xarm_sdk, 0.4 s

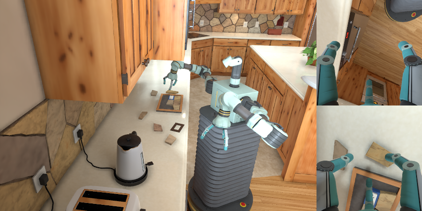R 187 -686 85, 10 -32 -94, -65 69 -30, 85, tips 0 -51 147, 44 25 147, -44 25 147. L 362 318 149, 18 5 -98, -89 -42 -18, 142, tips 0 82 147, 71 -41 147, -71 -41 147. Base. Camera 1082 1202 891, -34 -83 -44, -93 38 1
right.set_servo_cartesian([187.0, -686.5, 84.5, -162.1, -7.7, -139.1])
right.set_gripper_position(509)
right.move_thumb(0.0, -50.6, 146.5)
right.move_index(43.7, 25.3, 146.8)
right.move_middle(-43.8, 25.0, 146.5)
left.set_servo_cartesian([361.8, 317.6, 148.6, -169.5, -1.5, -64.8])
left.set_gripper_position(850)
left.move_thumb(0.0, 82.0, 146.6)
left.move_index(71.1, -41.0, 146.6)
left.move_middle(-71.1, -41.0, 146.5)
base.move(0.0, 0.0, 0.0)

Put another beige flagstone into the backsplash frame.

right.set_servo_cartesian([187.0, -685.6, 85.1, -162.1, -7.8, -139.1])
right.set_gripper_position(510)
right.move_thumb(0.0, -50.4, 146.5)
right.move_index(43.8, 25.3, 146.7)
right.move_middle(-44.0, 25.2, 146.5)
left.set_servo_cartesian([361.9, 318.5, 148.2, -169.6, -1.5, -64.8])
left.move_index(71.1, -41.0, 146.5)
base.move(-17.4, -31.3, 0.1)
